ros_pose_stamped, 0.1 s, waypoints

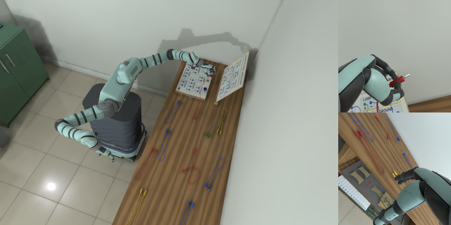R 244 -551 192, -1 -15 -99, 100 -1 -1, 81, tips 13 -10 103, 18 89 104, 3 90 105. L 734 219 369, 56 -32 -76, -83 -29 -49, 1, tips 15 -29 91, 16 -47 93, 5 -38 53. Base. Camera 730 -1019 1615, -13 55 -83, 95 31 6
right_pose: {position: {x: 0.2441, y: -0.5509, z: 0.1916}, orientation: {x: 0.708, y: 0.702, z: -0.057, w: 0.048}}
right_gripper: {position: 0.0806}
right_thumb: {thumb_x: 0.0126, thumb_y: -0.0104, thumb_z: 0.1033}
right_index: {index_x: 0.0178, index_y: 0.0890, index_z: 0.1043}
right_middle: {middle_x: 0.0034, middle_y: 0.0896, middle_z: 0.1053}
left_pose: {position: {x: 0.7343, y: 0.2186, z: 0.3687}, orientation: {x: -0.727, y: 0.594, z: -0.341, w: 0.056}}
left_gripper: {position: 0.0011}
left_thumb: {thumb_x: 0.0145, thumb_y: -0.0287, thumb_z: 0.0914}
left_index: {index_x: 0.0156, index_y: -0.0467, index_z: 0.0929}
left_middle: {middle_x: 0.0053, middle_y: -0.0381, middle_z: 0.0525}
base: {forward: 0.0000, left: 0.0000, turn_left: 0.000}

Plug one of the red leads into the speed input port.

right_pose: {position: {x: 0.2442, y: -0.5518, z: 0.1911}, orientation: {x: 0.708, y: 0.702, z: -0.056, w: 0.050}}
left_pose: {position: {x: 0.7349, y: 0.2294, z: 0.3578}, orientation: {x: -0.721, y: 0.611, z: -0.319, w: 0.073}}
left_gripper: {position: 0.0000}
left_thumb: {thumb_x: 0.0175, thumb_y: -0.0525, thumb_z: 0.0751}
left_index: {index_x: 0.0205, index_y: -0.0245, index_z: 0.0737}
left_middle: {middle_x: 0.0053, middle_y: -0.0378, middle_z: 0.0517}
base: {forward: 0.0000, left: 0.0001, turn_left: 0.000}
